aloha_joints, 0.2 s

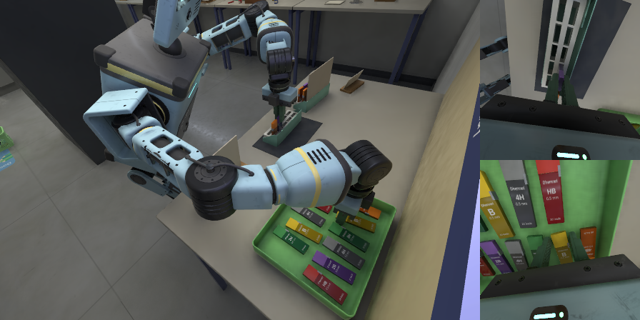R joints 122 42 -97 64 -86 85 -132, 631 -367 20, -1 1 -100, 44 90 0, 36. L joints 137 10 -102 95 106 -80 -40, 464 -17 92, 1 0 -100, 85 -53 1, 8. Torso joints 367. Base. Camera 459 -692 582, -18 67 -72, 98 11 -13
[2.399, 0.173, -1.772, 1.656, 1.853, -1.404, -0.697, 0.07, 2.127, 0.741, -1.701, 1.125, -1.494, 1.488, -2.301, 0.33, 0.367, 0.000, 0.000, 0.000]

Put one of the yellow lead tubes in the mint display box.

[2.399, 0.173, -1.772, 1.657, 1.853, -1.403, -0.696, 0.05, 2.115, 0.676, -1.693, 0.971, -1.489, 1.493, -2.391, 0.33, 0.367, 0.000, 0.000, 0.000]
